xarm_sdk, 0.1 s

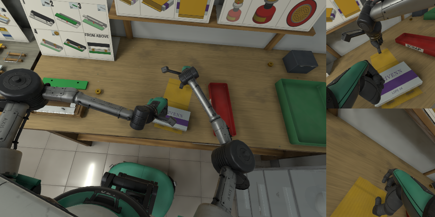R 675 -128 31, 0 1 -100, 100 -5 0, 27, tips 16 18 107, 17 77 108, 6 43 75, -9 40 66, -22 39 59. L 456 -81 69, 2 -26 -96, -100 4 -3, 0, tips 22 -45 80, 17 -48 125, 6 -44 74, -10 -40 66, -22 -39 60. Base. Camera 202 -108 714, 39 6 -92, 24 -97 4
right.set_servo_cartesian([675.4, -127.8, 30.6, 180.0, -0.8, 86.9])
right.set_gripper_position(241)
right.move_thumb(16.5, 17.7, 106.5)
right.move_index(16.5, 76.5, 107.8)
right.move_middle(6.1, 43.4, 74.6)
right.move_ring(-9.5, 40.0, 65.8)
right.move_little(-21.6, 39.2, 59.5)
left.set_servo_cartesian([455.9, -81.3, 68.7, -178.0, -15.2, -92.9])
left.set_gripper_position(0)
left.move_thumb(22.2, -45.2, 80.3)
left.move_index(17.1, -48.4, 124.7)
left.move_middle(5.9, -43.7, 74.3)
left.move_ring(-10.2, -40.1, 66.3)
left.move_little(-22.2, -38.5, 59.7)
base.move(0.0, 0.0, 0.0)

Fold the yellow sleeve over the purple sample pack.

right.set_servo_cartesian([675.2, -127.0, 30.9, 179.9, -0.8, 86.9])
right.set_gripper_position(242)
right.move_thumb(16.6, 17.6, 106.5)
right.move_index(16.6, 76.7, 107.9)
right.move_middle(6.1, 43.4, 74.9)
right.move_ring(-9.5, 40.0, 65.6)
right.move_little(-20.8, 38.6, 60.2)
left.set_servo_cartesian([450.2, -64.4, 68.2, -176.3, -24.3, -94.4])
left.move_thumb(21.2, -43.7, 80.7)
left.move_index(16.9, -48.0, 124.9)
left.move_middle(5.9, -43.7, 74.0)
left.move_ring(-10.1, -39.7, 66.5)
left.move_little(-22.4, -38.2, 59.4)
